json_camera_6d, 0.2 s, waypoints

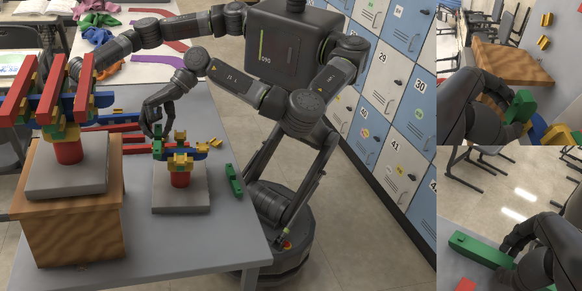R -546 -50 1254, 0 93 37, -98 8 -19, 18, tips 15 30 125, 24 62 126, 6 62 126, -10 40 66, -21 39 60. L -165 -32 1010, -3 100 8, 100 3 9, 19, tips 15 -29 124, 24 -63 125, 6 -63 125, -10 -43 56, -22 -42 51. Base. Camera 1571, 5 -80 -60
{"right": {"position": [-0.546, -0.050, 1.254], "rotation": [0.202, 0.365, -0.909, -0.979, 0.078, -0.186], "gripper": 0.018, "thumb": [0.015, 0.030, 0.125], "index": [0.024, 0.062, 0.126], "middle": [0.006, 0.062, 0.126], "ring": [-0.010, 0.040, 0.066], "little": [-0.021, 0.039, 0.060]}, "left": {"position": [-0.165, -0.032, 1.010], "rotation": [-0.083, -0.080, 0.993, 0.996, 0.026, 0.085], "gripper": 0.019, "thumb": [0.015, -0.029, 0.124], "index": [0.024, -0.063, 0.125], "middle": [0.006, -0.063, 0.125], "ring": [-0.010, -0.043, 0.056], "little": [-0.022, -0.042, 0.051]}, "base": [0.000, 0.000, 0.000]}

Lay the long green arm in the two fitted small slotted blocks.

{"right": {"position": [-0.546, -0.045, 1.258], "rotation": [0.202, 0.365, -0.909, -0.979, 0.077, -0.186], "gripper": 0.003, "thumb": [0.015, 0.031, 0.124], "index": [0.024, 0.060, 0.125], "middle": [0.006, 0.061, 0.125], "ring": [-0.010, 0.040, 0.066], "little": [-0.021, 0.039, 0.059]}, "left": {"position": [-0.164, -0.034, 1.009], "rotation": [-0.083, -0.080, 0.993, 0.996, 0.026, 0.085], "gripper": 0.025, "thumb": [0.015, -0.024, 0.124], "index": [0.024, -0.069, 0.125], "middle": [0.006, -0.069, 0.125], "ring": [-0.010, -0.043, 0.057], "little": [-0.022, -0.041, 0.052]}, "base": [0.000, 0.000, 0.001]}
